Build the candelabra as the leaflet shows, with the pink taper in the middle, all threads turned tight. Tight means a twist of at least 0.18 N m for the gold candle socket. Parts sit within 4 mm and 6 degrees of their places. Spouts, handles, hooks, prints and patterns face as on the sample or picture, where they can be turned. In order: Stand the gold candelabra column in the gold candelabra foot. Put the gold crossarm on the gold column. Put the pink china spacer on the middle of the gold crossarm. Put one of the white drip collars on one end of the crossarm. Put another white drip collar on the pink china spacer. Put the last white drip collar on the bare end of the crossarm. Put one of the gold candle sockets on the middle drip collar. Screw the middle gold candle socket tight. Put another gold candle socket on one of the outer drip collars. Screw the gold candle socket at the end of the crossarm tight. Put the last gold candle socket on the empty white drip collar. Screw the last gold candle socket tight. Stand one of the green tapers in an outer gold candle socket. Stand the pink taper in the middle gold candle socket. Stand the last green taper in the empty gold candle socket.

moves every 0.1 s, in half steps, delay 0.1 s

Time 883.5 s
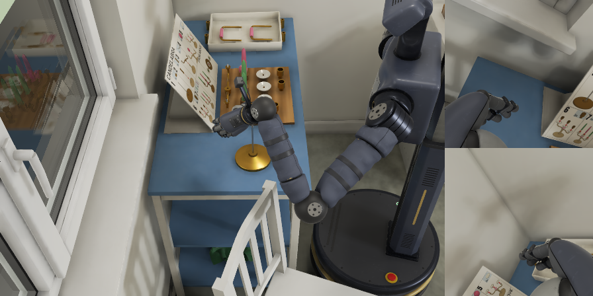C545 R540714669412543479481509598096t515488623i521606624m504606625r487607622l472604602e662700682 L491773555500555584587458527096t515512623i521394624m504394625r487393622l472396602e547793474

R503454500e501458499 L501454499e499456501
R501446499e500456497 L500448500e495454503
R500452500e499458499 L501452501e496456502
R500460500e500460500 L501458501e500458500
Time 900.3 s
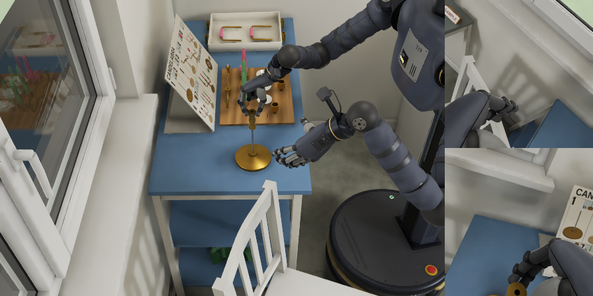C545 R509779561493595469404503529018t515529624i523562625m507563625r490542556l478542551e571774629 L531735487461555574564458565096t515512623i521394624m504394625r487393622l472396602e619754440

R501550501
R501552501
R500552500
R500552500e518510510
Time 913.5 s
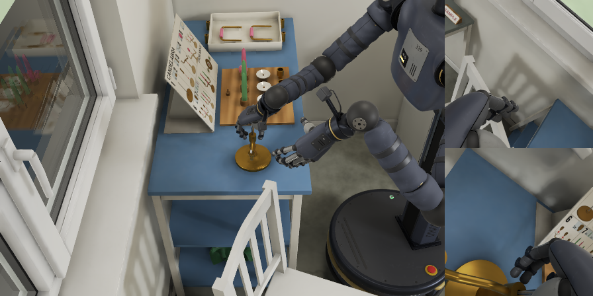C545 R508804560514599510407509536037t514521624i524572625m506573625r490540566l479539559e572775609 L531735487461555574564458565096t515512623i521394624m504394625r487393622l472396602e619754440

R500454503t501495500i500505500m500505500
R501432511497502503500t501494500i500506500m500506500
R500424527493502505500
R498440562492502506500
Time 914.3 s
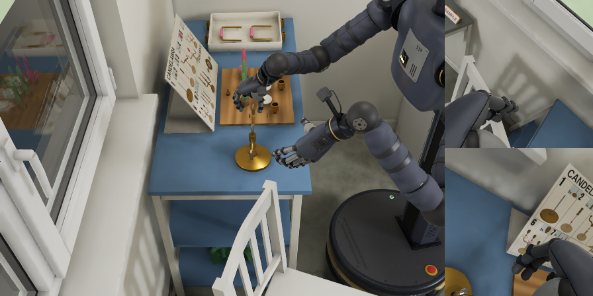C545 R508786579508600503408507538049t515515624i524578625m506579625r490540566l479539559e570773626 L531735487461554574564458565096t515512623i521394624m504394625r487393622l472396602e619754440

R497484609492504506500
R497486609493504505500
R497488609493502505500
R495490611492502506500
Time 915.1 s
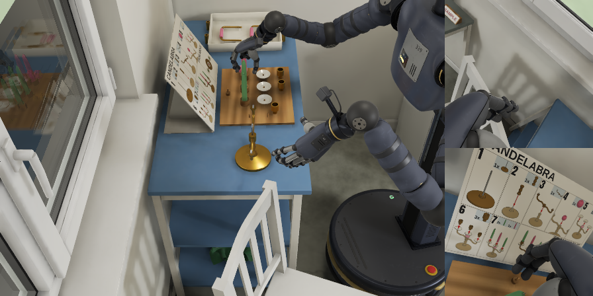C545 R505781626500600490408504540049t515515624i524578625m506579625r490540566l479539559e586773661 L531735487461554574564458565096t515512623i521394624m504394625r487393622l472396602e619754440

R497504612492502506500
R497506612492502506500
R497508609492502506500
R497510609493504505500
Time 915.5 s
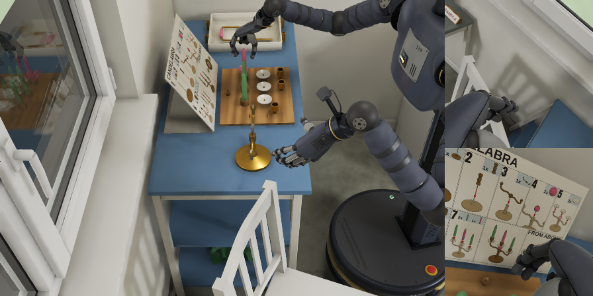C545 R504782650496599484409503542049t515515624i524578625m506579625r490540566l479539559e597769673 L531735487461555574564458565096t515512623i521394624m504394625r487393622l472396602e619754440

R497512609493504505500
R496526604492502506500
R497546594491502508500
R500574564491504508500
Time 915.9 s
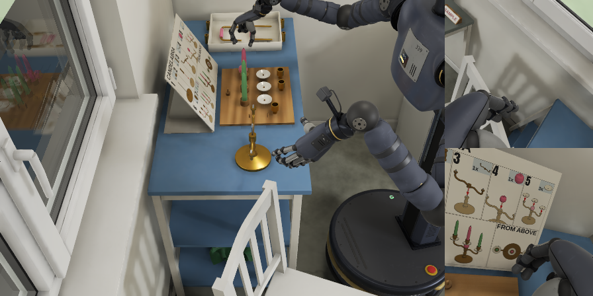C545 R503785674491597478410502543049t515515624i524578625m506579625r490540566l479539559e605767679 L531735487461554574564458565096t515512623i521394624m504394625r487393622l472396602e619754440

R501596535492504506500
R501600514495504506500
R500594503495502506500
R501572499
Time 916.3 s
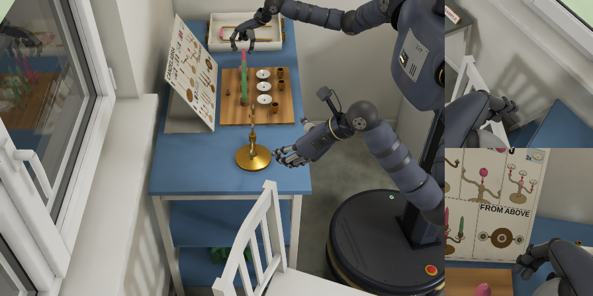C545 R503803683486595471411500545049t515515624i524578625m506579625r490540566l479539559e610773675 L531735487461555574564458565096t515512623i521394624m504394625r487393622l472396602e619754440

R501548499499502501500
R500524497
hold
R500498500
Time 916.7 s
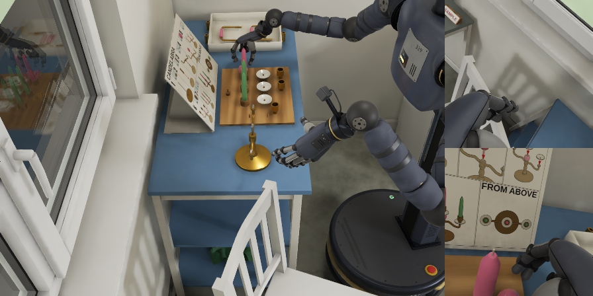C545 R503815683484594470411500546049t515515624i524578625m506579625r490540566l479539559e611777672 L531735487461555574564458565096t515512623i521394624m504394625r487393622l472396602e619754440

hold
hold
hold
R499512499500498500500
R499524499
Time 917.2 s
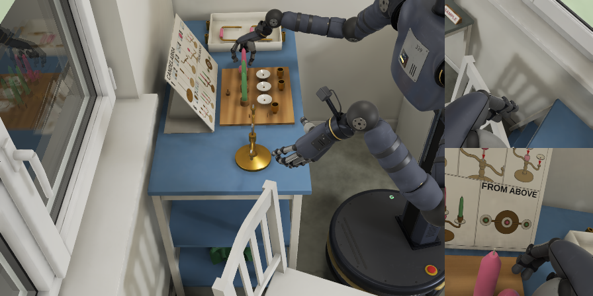C545 R503815683484594470411500546049t515515624i524578625m506579625r490540566l479539559e611777672 L531735487461555574564458565096t515512623i521394624m504394625r487393622l472396602e619754440

R499532499
R500532500
R500530500
R500524500t500505500i500496500m500496500
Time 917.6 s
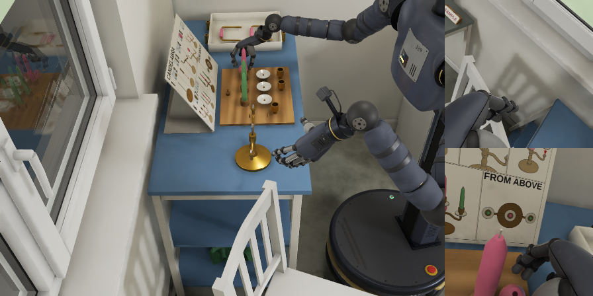C545 R503821683484594470411500545049t515515624i524578625m506579625r490540566l479539559e611778670 L531735487461555574564458565096t515512623i521394624m504394625r487393622l472396602e619754440

R500514500m500495500
R500506500t500505500i500496500m500495500
Rt500504500i500496500m500495500
Rt500504500i500496500m500495500
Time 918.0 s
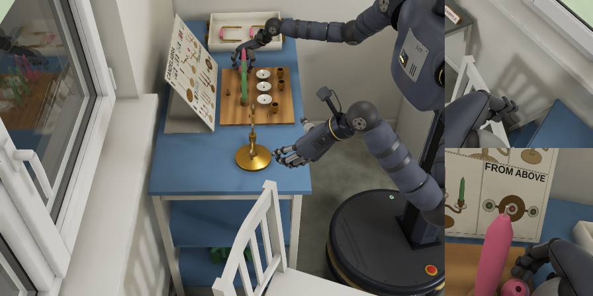C545 R503825683484594470411500545041t515519624i524575625m506575625r490540566l479539559e610778669 L531735487461555574564458565096t515512623i521394624m504394625r487393622l472396602e619754440

Ri500496500m500495500
Rt499504500i500496500m500495500
Rt499499500m500501500
Ri500496501m500501500
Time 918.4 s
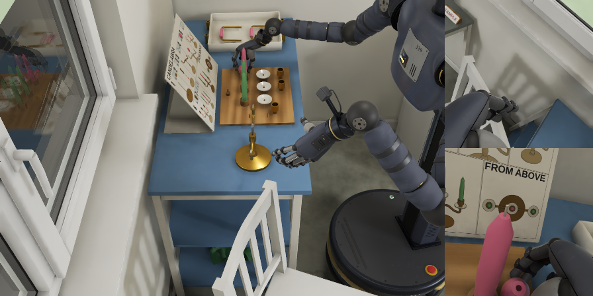C545 R503825683484594470411500545033t515522625i524570625m506570625r490540566l479539559e610778669 L531735487461555574564458565096t515512623i521394624m504394625r487393622l472396602e619754440

Rt500504499i499500500m500497499
Rt501511498i499499499m500494498r500500498l500500498
Rt501510498m500495499r500500497
Rt501509498i500497499r500500497l501500497
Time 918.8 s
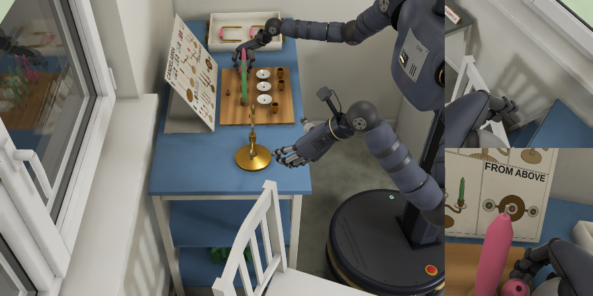C545 R503825683484594470411500545033t515521624i524569625m506570625r490540566l479539559e610778669 L531735487461555574564458565096t515512623i521394624m504394625r487393622l472396602e619754440

R501496499t501509499m500495499r500500497
R501478499r500500497l501501497
R500456500i499496500m500494498r500500497
R499432501t500509498r500500497l500500498
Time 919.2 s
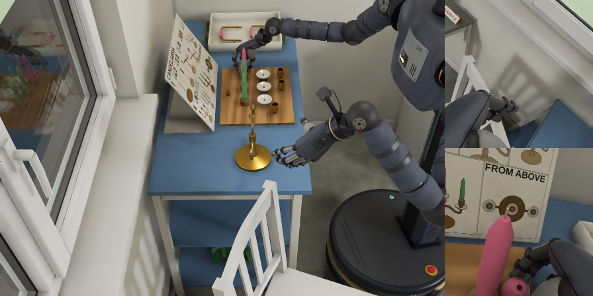C545 R503823683484594470411500545031t515523624i524569625m506570626r490540562l479540556e611778670 L531735487461555574564458565096t515512623i521394624m504394625r487393622l472396602e619754440

R500412500t500510498r500501497l500500498
R500398500t500511498i499495499m500493498l500500498
R501392499t501512497i499494498r500501498l500501498
R501392487r500501498
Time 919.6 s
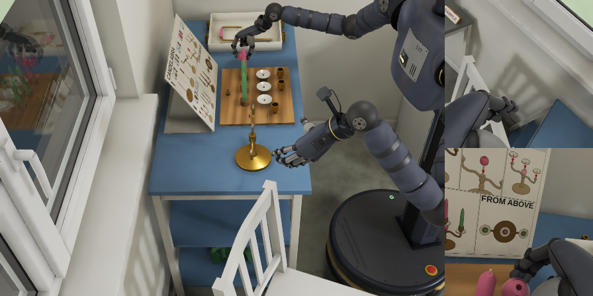C545 R503805683484594470411500545031t515523624i523569626m506570625r490541558l479540553e610774674 L531735487461555574564458565096t515512623i521394624m504394625r487393622l472396602e619754440

R501396474499498499500l500501499
R500406455499496499500
R502418435500496500500i500495499r499501499l500501499
R503436418500494500500
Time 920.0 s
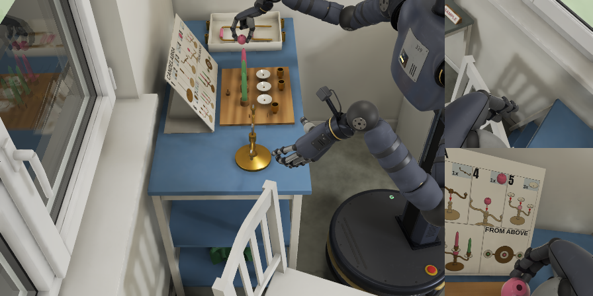C545 R503783677485594469410500544031t515523624i523569625m507569625r490542557l478541551e607768679 L531735487461555574564458565096t515512623i521394624m504394625r487393622l472396602e619754440

R503450406500494500500
R504460399500492500500
R504466396499492499500
R504468396499494499500
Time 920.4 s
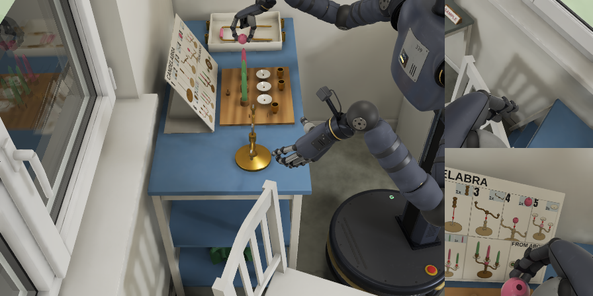C545 R504771657486594469408500540031t515523624i524569625m507569625r490542556l478542551e602767677 L531735487461555574564458565096t515512623i521394624m504394625r487393622l472396602e619754440

R504472396499494501500
R505478395499492501500
R506484393500492500500
R505490392500492500500
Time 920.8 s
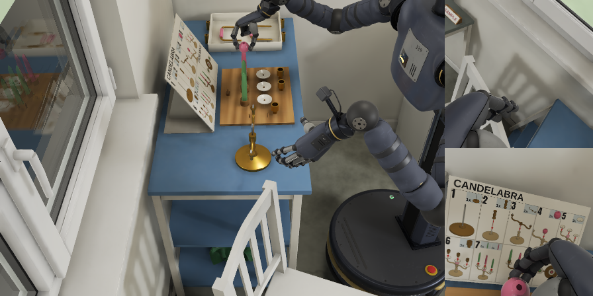C545 R505766635487594468407500536031t515523624i524569625m507569625r490542556l478542551e593767672 L531735487461555574564458565096t515512623i521394624m504394625r487393622l472396602e619754440

R503494391499492499500
R505500392499494499500
R503508394500494500500
R505514395499492501500
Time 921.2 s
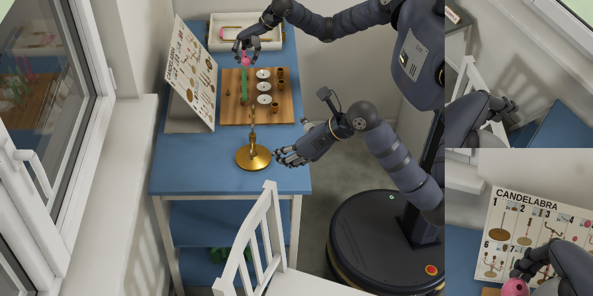C545 R506764611490594468405500531031t515523624i524569625m507569625r490542556l478542551e582770661 L531735487461555574564458565096t515512623i521394624m504394625r487393622l472396602e619754440

R505518395499492501500
R505522395500494500500
R505524395500494500500
R505524395500494500500
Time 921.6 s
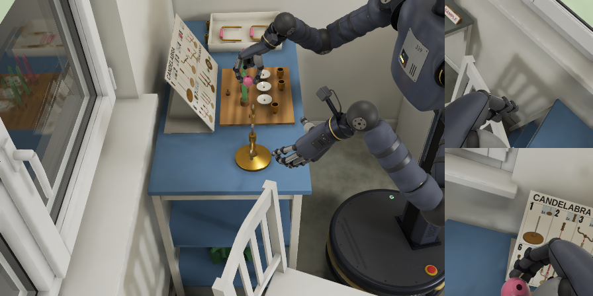C545 R507768588491594467403500526031t515523624i524569625m507569625r490542556l478542551e576773646 L531735487461555574564458565096t515512623i521394624m504394625r487393622l472396602e619754440

R505528398500494500500
R506534412499494501500t500512498m499492497r500501500
R504540432499494501500
R502542462e508510485
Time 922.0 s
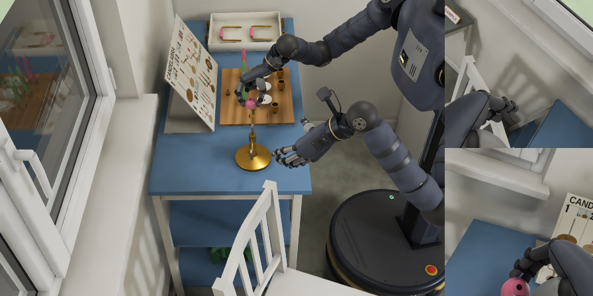C545 R508775566492594467402499522031t515523624i524569625m506569625r490543556l478542551e573776632 L531735486461555574564458565096t515512623i521394624m504394625r487393622l472396602e619754440

R501538487
R500522503
hold
R501500501
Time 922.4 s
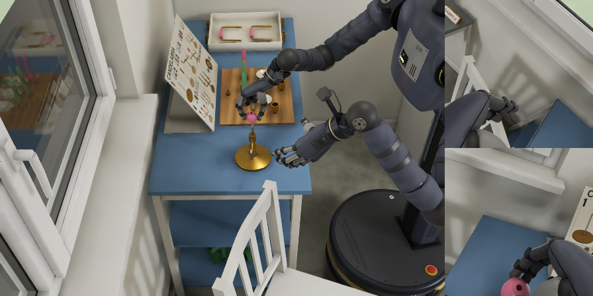C545 R508782561493594467402499520031t515523624i524569625m506569625r490543556l478542551e575778631 L531735487461555574564458565096t515512623i521394624m504394625r487393622l472396602e619754440

hold
R500500500
R500504500
R503508500501500501500
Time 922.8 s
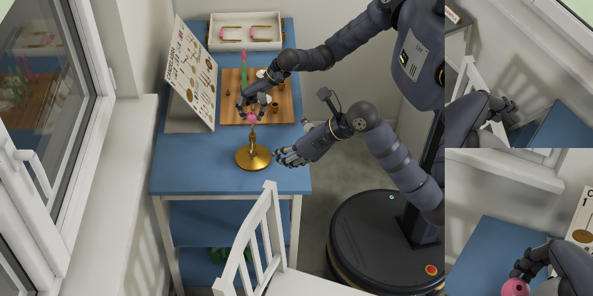C545 R508783561492594467402499520031t515523624i524569625m506569625r490543556l478542551e576778631 L531735487461554574564458565096t515512623i521394624m504394625r487393622l472396602e619754440

R504510498500500503500
R504508498500500503500
R503508500
R500510500
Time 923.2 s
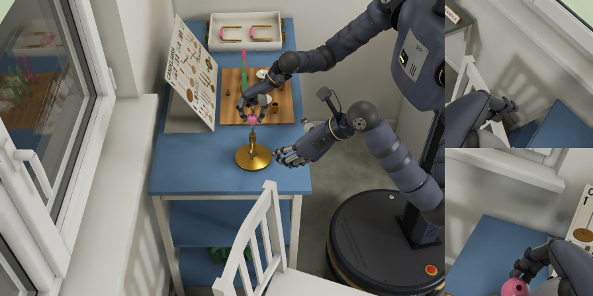C545 R509785561491594467402498520031t515523624i524569625m506569625r490543556l478542551e577779631 L531735487461555574564458565096t515512623i521394624m504394625r487393622l472396602e619754440

R500510500
R500508500
R500508500
R501508501
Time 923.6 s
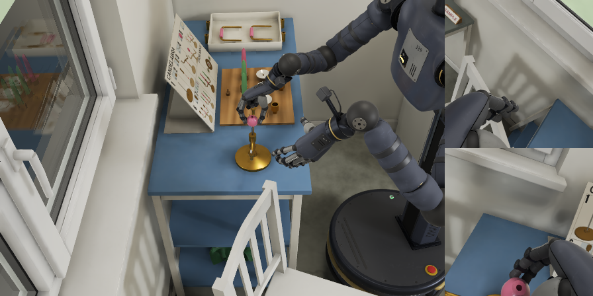C545 R509787561491594467402498520031t515523624i524569625m506569625r490543556l478542551e578780632 L531735487461555574564458565096t515512623i521394624m504394625r487393622l472396602e619754440

hold
R500500500
hold
hold
R500510500
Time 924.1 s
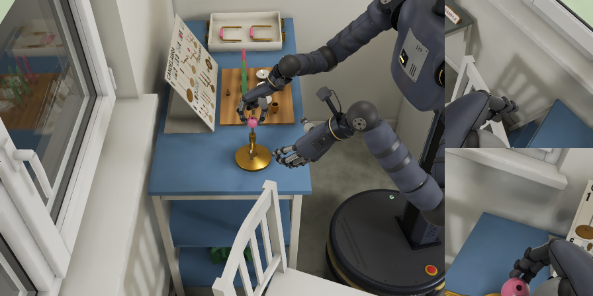C545 R509788561491594467402498520031t515523624i524569625m506569625r490543556l478542551e578780632 L531735487461555574564458565096t515512623i521394624m504394625r487393622l472396602e619754440

R500524500
R501534501
R501534501
R501530501
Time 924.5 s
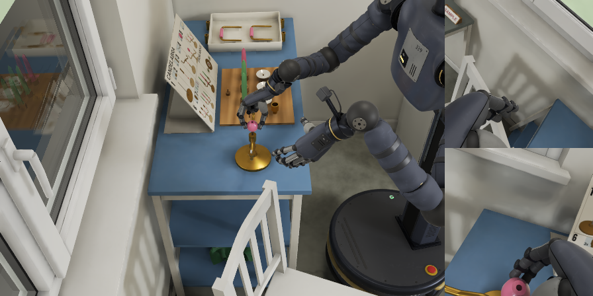C545 R509792561491594467402498520031t515523624i524569625m506569625r490543556l478542551e580782632 L531735487461555574564458565096t515512623i521394624m504394625r487393622l472396602e619754440

R500524500t500509498i499496499m500495498
R500516500t500503500i500499500m500498500
R500506500t500499500i500501500m500501500
Rt500498500i500502500m500502500
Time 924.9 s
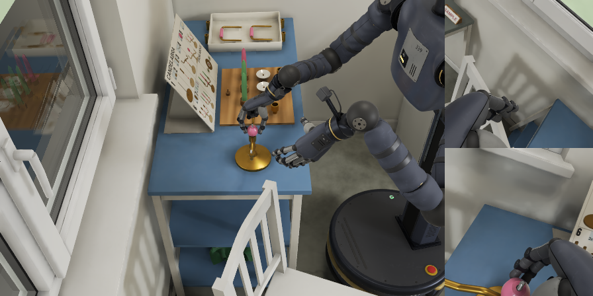C545 R509798561491594467402498520032t515522625i524569625m506570625r490543556l478542551e583783633 L531735487461555574564458565096t515512623i521394624m504394625r487393622l472396602e619754440

Rt500497500i500504500m500503500
Rt500496500i500504500m500504500
Rt500494500i500507500m500507500r500498503l500498504
R500500500r500499503l500499503
Ri500504500r500498506l501498506
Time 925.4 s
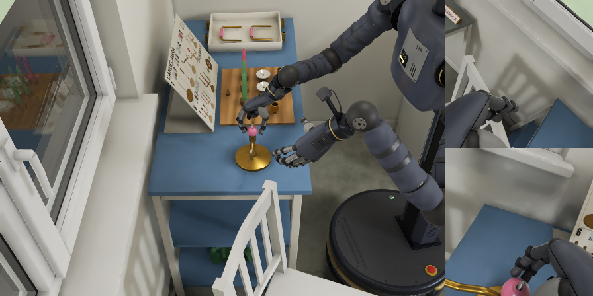C545 R509798561491594467402498520042t515518625i524574625m506575625r490543557l478541552e583783633 L531735487461555574564458565096t515512623i521394624m504394625r487393622l472396602e619754440

Rl501500503
R500496500l500500503
R500480500r500500502l500500502
R501460501r500500502
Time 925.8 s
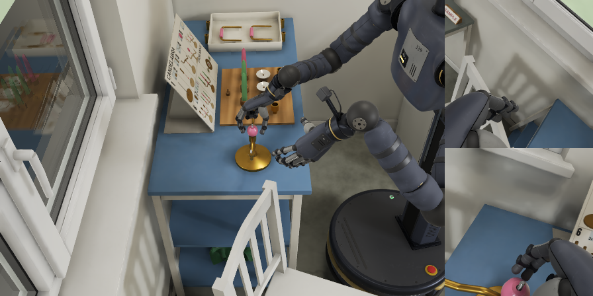C545 R509798561491594467402498520049t515515625i524578625m506578625r490541562l478540557e582783633 L531735487461555574564458565096t515512623i521394624m504394625r487393622l472396602e619754440

R504444514500504500500r500500502e480484504
R506440532501508499500t500496500i500504500m501504500r500500502l501500501
R514462563501508499500t500491500i500510500m501510500
R520490589501510499500
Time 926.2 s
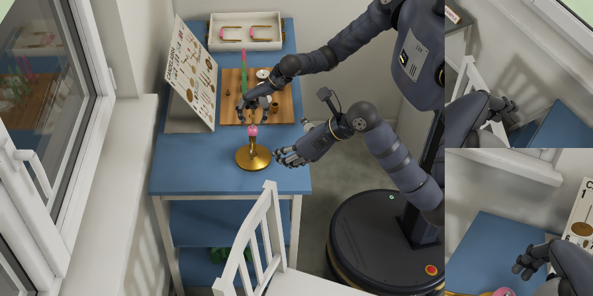C545 R509787564490594468403498523050t515514625i524579625m506579625r490541565l478540558e579780634 L531735487461554574564458565096t515512623i521394624m504394625r487393622l472396602e619754440

R520504604503510497500l500499501
R519504605503510497500
R520504604503510497500e543488581
R522504602504510498500e546484581
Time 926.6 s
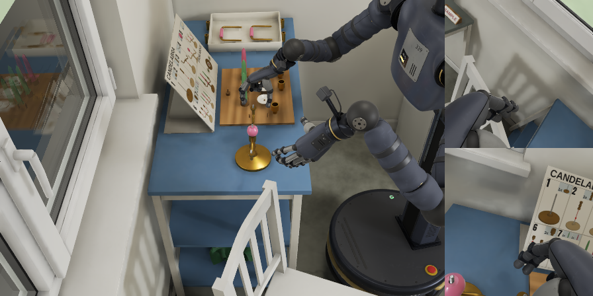C545 R513786583489595469404499529067t515506625i524588625m507588625r490541566l479539559e586780648 L531735487461554574564458565096t515512623i521394624m504394625r487393622l472396602e619754440

R520504601503510500500e550482576
R522504602501510499500
R520504604503512497500
R520508601503512497500
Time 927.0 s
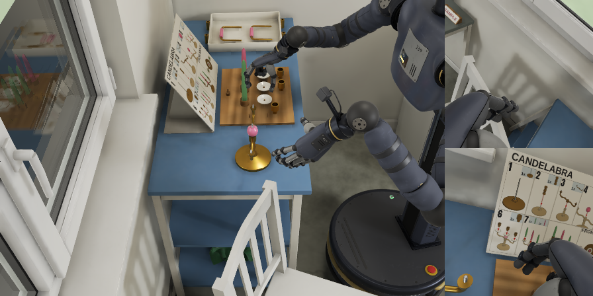C545 R517787605488595472407499537068t515506625i524588625m507588625r490541566l479539560e598776665 L531735487461554574564458565096t515512623i521394624m504394625r487393622l472396602e619754440

R518526594503512497500
R518548583503512497500
R512574556504512498500
R505592528504512498500
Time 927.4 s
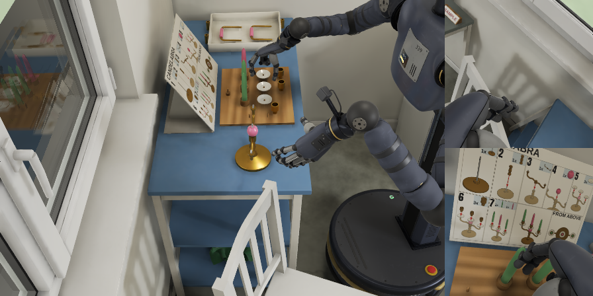C545 R522791626488596474411500545068t515506625i524588625m507588625r490541566l479539560e611771677 L531735487461554574564458565096t515512623i521394624m504394625r487393622l472396602e619754440

R502596507503512497500e527526479
R500588500501510499500e520524478
R501568499
R503546500501502501500
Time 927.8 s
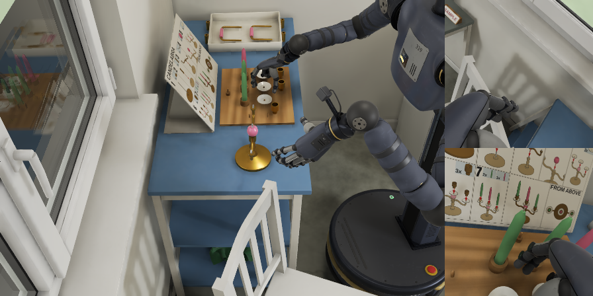C545 R523810632487597477415501552068t515506625i524588625m507588625r490541566l479539560e618776674 L531735487461555574564458565096t515512623i521394624m504394625r487393622l472396602e619754440

R501522501
hold
hold
hold
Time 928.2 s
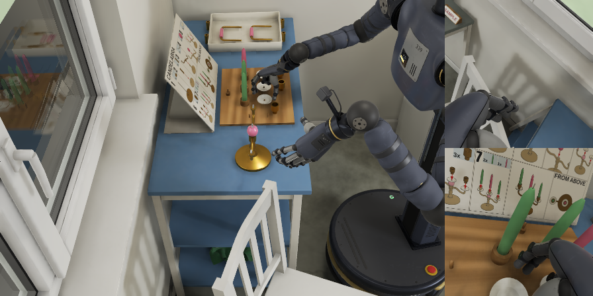C545 R523818632486597478416500554068t515506625i524588625m507588625r490541566l479539560e620778672 L531735487461555574564458565096t515512623i521394624m504394625r487393622l472396602e619754440

R499510499
R499522499
R500524500
R500520500t500503500i500495500m500496500
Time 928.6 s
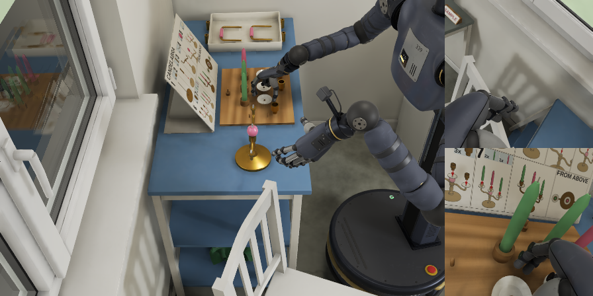C545 R523821632486597478416500554068t515506625i524588625m507588625r490541566l479539560e620779671 L531735487461555574564458565096t515512623i521394624m504394625r487393622l472396602e619754440

R500512500t500504500i500494500m500495500
R500506500t500504500i500494500m500495500
Rt500504500i500495500m500495500
Rt500504500i500495500m500495500
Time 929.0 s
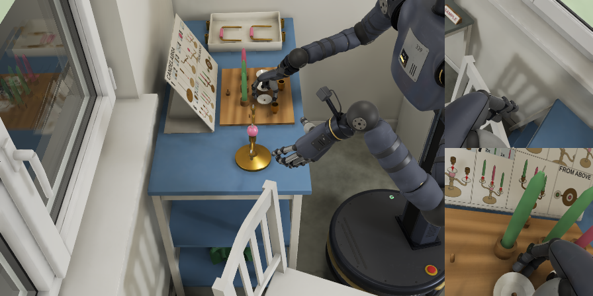C545 R523824632486597478416500554058t515509625i524582625m507583625r490541566l479539560e621780670 L531735487461555574564458565096t515512623i521394624m504394625r487393622l472396602e619754440

Rt500504500i500495500m500495500
Rt500499500i500495500m500495500
Rt500502500i500499500m500499500
Rt501506499i499499500m500498499r500500498l500501498
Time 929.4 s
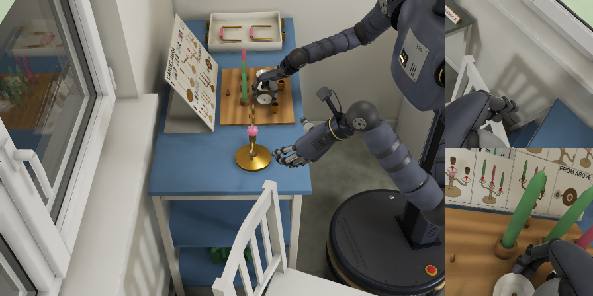C545 R523824632486597478416500554053t515511625i524578625m507579626r490541566l479539560e621780670 L531735487461555574564458565096t515512623i521394624m504394625r487393622l472396602e619754440

Rt501507499r500500497l501500497
Rt500507500i499497500m500497500l501500497
Rt500506500m500496500r500500497l501500497
Rr500500497
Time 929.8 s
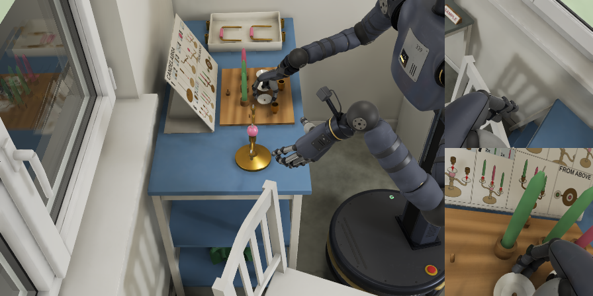C545 R523824632486597478416500554052t515512624i523578625m507580626r490541563l479539557e621780670 L531735487461555574564458565096t515512623i521394624m504394625r487393622l472396602e619754440

R500496500l500501498
R500480500
R500460500r500501498l500501499
R498438493500496500500
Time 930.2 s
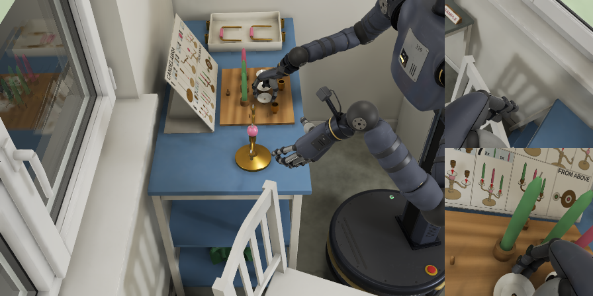C545 R523821632486597478416500554052t515512624i523578626m507579626r490541560l479540554e620779671 L531735487461555574564458565096t515512623i521394624m504394625r487393622l472396602e619754440

R497424482500494500500
R493426456500492500500e456494498
R487436430499492499500e442506478
R485442417499492499500
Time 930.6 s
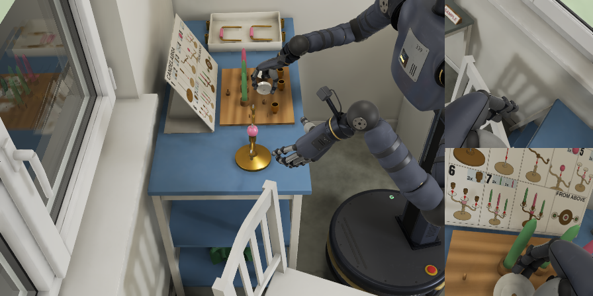C545 R522806625487597478413500550052t515512624i523578626m507579626r490541559l479540554e615777672 L532735487461555574564458565096t515512623i521394624m504394625r487393622l472396602e619754440

R485444414500490500500
R488444414500490500500
R486444416499492501500
R485446414499492501500
